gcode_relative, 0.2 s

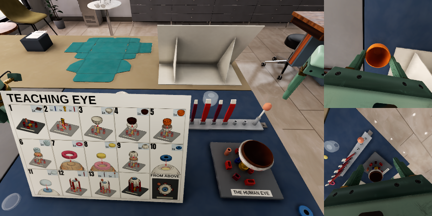R 454 -352 222, 0 -1 -100, -57 -82 0, 85. L 456 439 83, 0 0 -100, -10 -99 0, 67. Base. Camera 181 2 487, 67 2 -74, 3 -100 0

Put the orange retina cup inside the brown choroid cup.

T2 G91 G1 X8.7 Y-0.2 Z41.3 A-0.5 B-2.8 C4.4 S62.2
